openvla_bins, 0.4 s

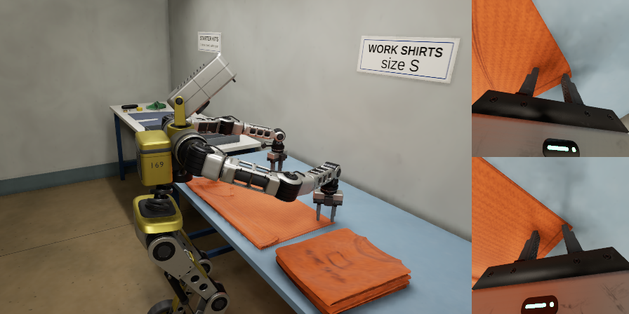R 364 249 1402, -2 94 34, 99 7 -14, 45. L 217 82 1852, -2 94 35, 74 -22 64, 45. Base. Camera 724, 2 -94 -34

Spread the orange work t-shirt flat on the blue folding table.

128 133 130 128 128 128 103 128 133 130 128 128 128 105 128 128 128
